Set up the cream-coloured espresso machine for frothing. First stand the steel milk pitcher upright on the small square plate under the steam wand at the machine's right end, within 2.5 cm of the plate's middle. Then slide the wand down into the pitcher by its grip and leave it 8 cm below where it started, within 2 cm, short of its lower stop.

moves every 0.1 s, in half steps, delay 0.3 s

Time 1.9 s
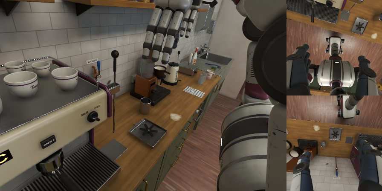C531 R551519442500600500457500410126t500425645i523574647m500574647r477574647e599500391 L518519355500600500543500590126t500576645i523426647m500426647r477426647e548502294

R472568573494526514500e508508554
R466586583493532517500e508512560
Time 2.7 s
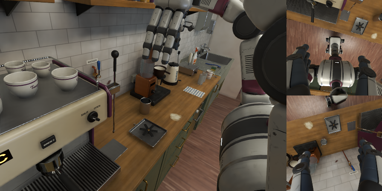C531 R540548468482598494428483432126t500425645i523574647m500574647r477574647e601505412 L518519355500600500543500590126t500576645i523426647m500426647r477426647e548502294

R462666555475570528500e536560594
R465662544471572529500e542568592
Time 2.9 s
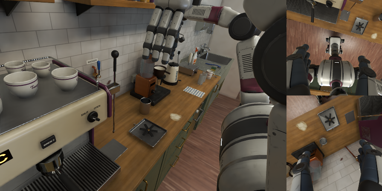C531 R536559475476597493420476445126t500425645i523574647m500574647r477574647e603508421 L518519355500600500543500590126t500576645i523426647m500426647r477426647e548502294

R472656531468576533500e545574587
R477646520464578534500e551580581
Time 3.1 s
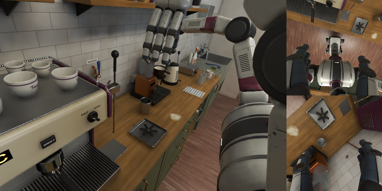C531 R532576483465594493413465466126t500425645i523574647m500574647r477574647e605514431 L518519355500600500543500590126t500576645i523426647m500426647r477426647e548502294

R484632511462578534500e555586573
R491614505460578535500e559590566
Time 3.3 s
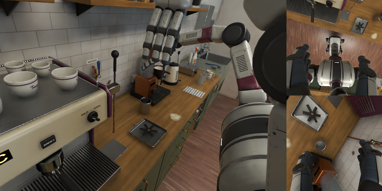C531 R528593489455589494411455492126t500425645i523574647m500574647r477574647e609521441 L518519355500600500543500590126t500576645i523426647m500426647r477426647e548502294

R500598500458578535500e561592557
R508580498459576537500
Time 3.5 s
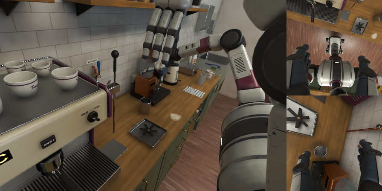C531 R524613492441581498422444530126t500425645i523574647m500574647r477574647e613529449 L518519355500600500543500590126t500576645i523426647m500426647r477426647e548502294

R516564497459574537500
R523550499461572537500e562588527
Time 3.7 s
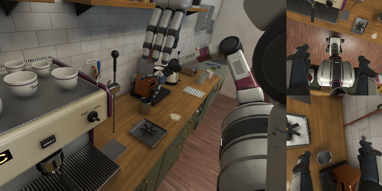C531 R522625493432574505442443557126t500425645i523574647m500574647r477574647e619538456 L518519355500600500543500590126t500576645i523426647m500426647r477426647e548502294

R530538502463568536500e558580518
R532526503467562537500e553572511
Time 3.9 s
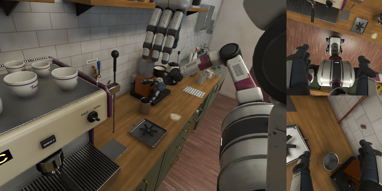C531 R523634493426566514468447579126t500425645i523574647m500574647r477574647e625548461 L518519355500600500543500590126t500576645i523426647m500426647r477426647e548502294

R537518506470556534500e552564505
R539514505476548530500e544558501
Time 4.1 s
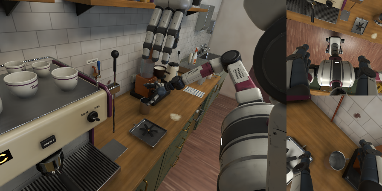C531 R525639494423559525497457590126t500425645i523574647m500574647r477574647e632557464 L518519355500600500543500590126t500576645i523426647m500426647r477426647e548502294

R537508506479542527500e539548499
R535506504482536522500
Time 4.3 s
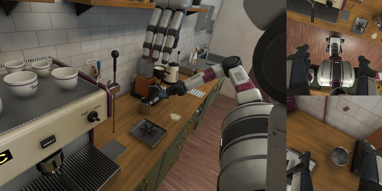C531 R528642494423552536523470592126t500425645i523574647m500574647r477574647e637564466 L518519355500600500543500590126t500576645i523426647m500426647r477426647e548502294

R528502504487528519500
R521502502491520513500
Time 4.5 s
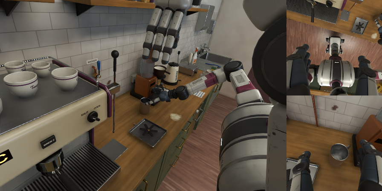C531 R533643495425547546543482589126t500425645i523574647m500574647r477574647e642571466 L518519355500600500543500590126t500576645i523426647m500426647r477426647e548502294

R513502502496512507500
hold
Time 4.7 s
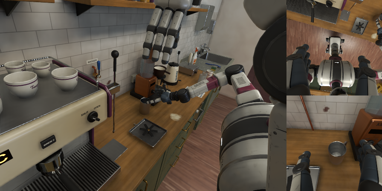C531 R535643495427545551553491584126t500425645i523574647m500574647r477574647e646575465 L518519355500600500543500590126t500576645i523426647m500426647r477426647e548501294

hold
R500498500500500500500
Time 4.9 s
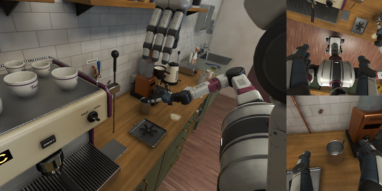C531 R538644496429543556561498579126t500425645i523574647m500574647r477574647e648577465 L518519355500600500543500590126t500576645i523426647m500426647r477426647e548501294

hold
R500500500
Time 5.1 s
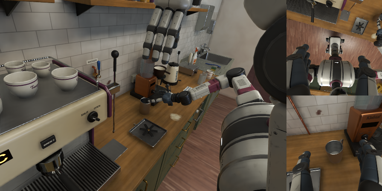C531 R540644496430542558564500577126t500425645i523574647m500574647r477574647e648578465 L518519355500600500543500590126t500576645i523426647m500426647r477426647e548501294

R497506503t500505500i500495500m500495500r500495500
R492516507
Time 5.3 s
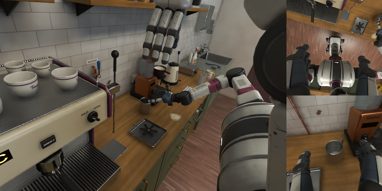C531 R540644496430542558564500577126t500425645i523574647m500574647r477574647e648578465 L518519355500600500543500590126t500576645i523426647m500426647r477426647e548501294

R483532513
R473552521t500503500i500496500m500496500r500496500
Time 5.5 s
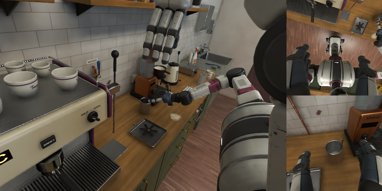C531 R540644496430542558564500577126t500425645i523574647m500574647r477574647e648578465 L518519355500600500543500590126t500576645i523426647m500426647r477426647e548501294

R464568525t500503500i500496500m500496500r500496500
R459574529t500503500i500496500m500496500r500496500
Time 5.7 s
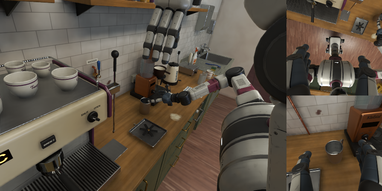C531 R539645497430542558564500577124t500428645i523570647m500570647r477570647e646577466 L518519355500600500543500590126t500576645i523426647m500426647r477426647e548501294

R459570529t500503500i500496500m500496500r500496500
R464560525t500503500i500496500m500496500r500496500
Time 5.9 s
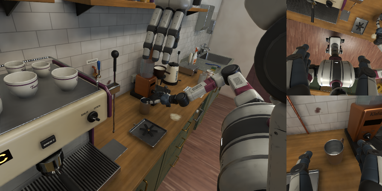C531 R537648498430542558564500577121t500430645i523569647m500569647r477569647e638575467 L518519355500600500543500590126t500576645i523426647m500426647r477426647e548501294

R473548521t500503500i500496500m500496500r500496500
R482534516t500503500i500496500m500496500r500496500
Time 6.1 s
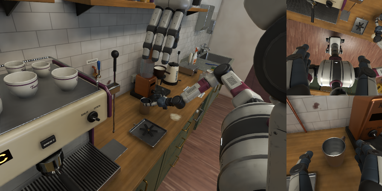C531 R532658502430542558564500577116t500432645i523565647m500565647r477565647e627576468 L518519355500600500543500590126t500576645i523426647m500426647r477426647e548501294

R489520512t500503500i500496500m500496500r500496500
Rt500503500i500496500m500496500r500496500
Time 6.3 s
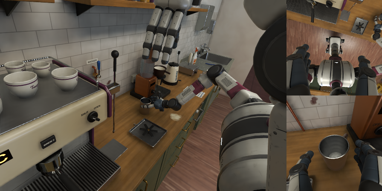C531 R529663504430542558564500577113t500433646i523563647m500563647r477563647e619579468 L518519355500600500543500590126t500576645i523426647m500426647r477426647e548501294

Rt500503500i500496500m500496500r500496500
Rt500504500i500496500m500496500r500496500
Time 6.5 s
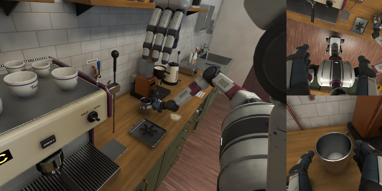C531 R526669507430542558564500577108t500435646i523560647m500560647r477560647e615581468 L518519355500600500543500590126t500576645i523426647m500426647r477426647e548501294

R500500500i500496500m500496500r500496500
Rt500504499i500496500m500496500r500496500
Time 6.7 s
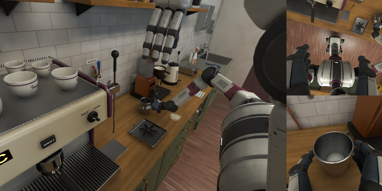C531 R525670507430542558564500577104t500437646i523558647m500558647r477558647e614582468 L518519355500600500543500590126t500576645i523426647m500426647r477426647e548501294

Rt500504499i500496500m500496500r500496500
Ri500496500m500496500r500496500
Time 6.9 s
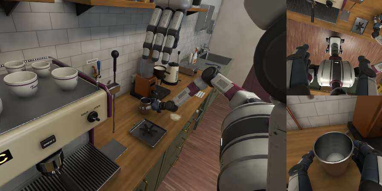C531 R525670507430542558564500577100t500439646i523556647m500556647r477556647e614582468 L518519355500600500543500590126t500576645i523426647m500426647r477426647e548501294

Rt500504500i500496500m500496500r500496500
Rt500504500i500496500m500496500r500496500
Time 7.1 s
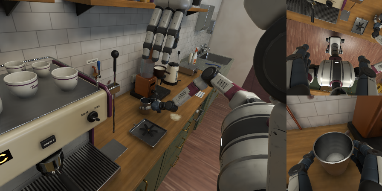C531 R525670507430542558564500577095t500441646i523554647m500554647r477554647e614582468 L518519355500600500543500590126t500576645i523426647m500426647r477426647e548501294

Rt500505500i500496500m500496500r500496500
Rt500505500i500496500m500496500r500496500
